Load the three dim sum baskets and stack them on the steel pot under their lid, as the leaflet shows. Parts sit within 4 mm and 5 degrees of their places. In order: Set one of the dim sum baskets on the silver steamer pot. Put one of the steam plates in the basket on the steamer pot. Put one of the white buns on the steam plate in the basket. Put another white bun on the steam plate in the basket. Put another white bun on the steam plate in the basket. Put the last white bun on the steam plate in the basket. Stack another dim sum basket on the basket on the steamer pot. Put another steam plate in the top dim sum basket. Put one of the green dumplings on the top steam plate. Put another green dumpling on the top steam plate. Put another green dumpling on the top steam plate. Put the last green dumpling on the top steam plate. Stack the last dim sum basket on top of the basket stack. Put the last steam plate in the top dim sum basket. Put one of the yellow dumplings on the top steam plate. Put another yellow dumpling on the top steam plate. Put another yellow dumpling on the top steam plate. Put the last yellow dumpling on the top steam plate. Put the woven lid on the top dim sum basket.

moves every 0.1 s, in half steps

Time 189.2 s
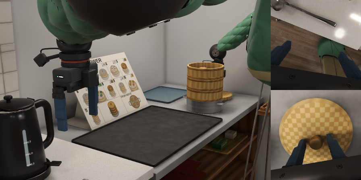C514 R607627725500600500536500593048e685487671 L465571449500600500546500589110e498495329

R501496498500500500460
R501496498500500500462
hold
hold
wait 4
R500476496
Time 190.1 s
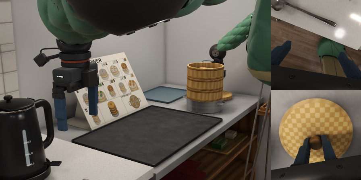C514 R607627725500600500536501593026e685488671 L465571449500600500546500589110e498495329

R500452496
R501420498
R502396497
R502380497e534456484
R499376497e533460482
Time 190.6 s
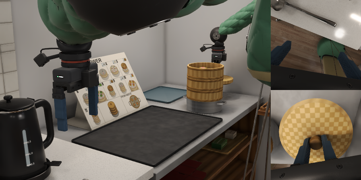C514 R607602725500600500536500593026e693476667 L466571449500600500546500589110e498495329

R499378497e531462481
R500376496e532462479
R494376485500502500500
R485388469
R470418438500506500500
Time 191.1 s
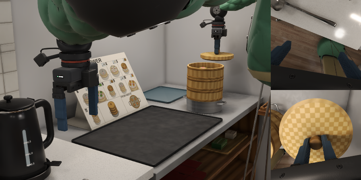C514 R604570720500600500538500593026e703464661 L465571449500600500545500589110e498495329

R457448409500508500500
R449474394500508500500
R447488390498510499500
R445494389498510499500
R445494389499510502500
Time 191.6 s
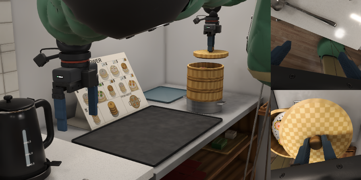C514 R590565691501600500546500589026e703462660 L465571449500600500545500589110e498495329

R453498399499510502500e482530515
R460502411500508500500
R470508438500504500500
R483512461
R494506483499502502500
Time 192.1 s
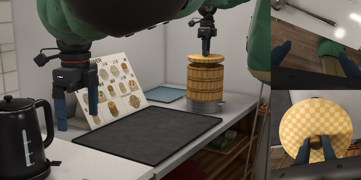C514 R581568674500600500550500586026e699468663 L465571449500600500546500589110e498495329

R499500493
R502498497
hold
hold
R503498499
R502502501498500499500
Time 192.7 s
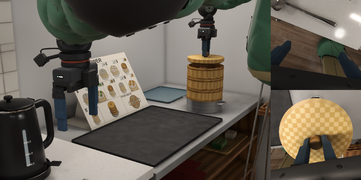C514 R581568674500600500551500586026e699468663 L465571449500600500545500589110e498495329

R502510501
R501514498
R502516497
R502516497
R502512497
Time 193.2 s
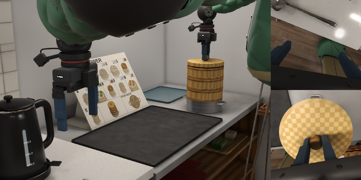C514 R581573674500600499551501586026e698469664 L465571449500600500546500589110e498495329

R502508497
hold
hold
hold
R501498498500500500516
hold
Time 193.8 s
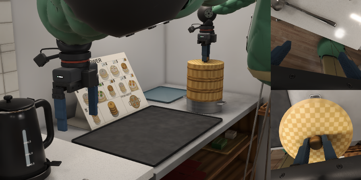C514 R581574674500600499551501586039e697469665 L465571449500600500546500589110e498495329

hold
hold
R503486495
R504468489
R506444476502500501540
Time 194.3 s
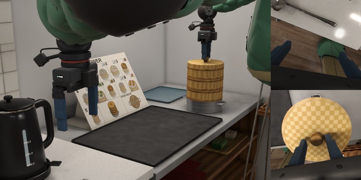C514 R582570673500600499551501586042e698468664 L465571449500600500546500589110e498495329

R509420459502500501540
R510408449500500500540
R510412446501500498540
R509426455500500500524
R507448467500500500500
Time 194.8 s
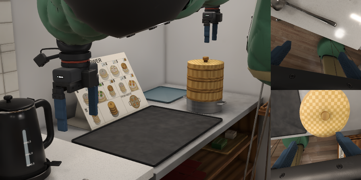C514 R584549661500600500551500586090e705460658 L465571449500600500545500589110e498495329

R505472482
hold
R501498498
hold
hold
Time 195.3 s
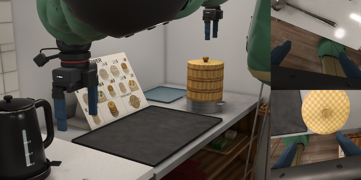C514 R584547660500600500551500586090e706459658 L465571449500600500546500589110e498495329

hold
hold
hold
hold
hold
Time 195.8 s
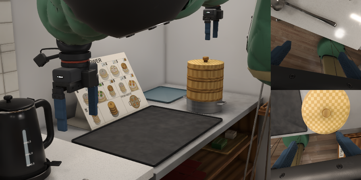C514 R584547659500600500551500586090e706459658 L465571449500600500546500589110e498495329

hold
hold
hold
hold
hold
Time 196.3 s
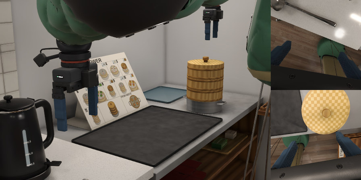C514 R584547659500600500551500586090e706459658 L465571449500600500546500589110e498495329

done
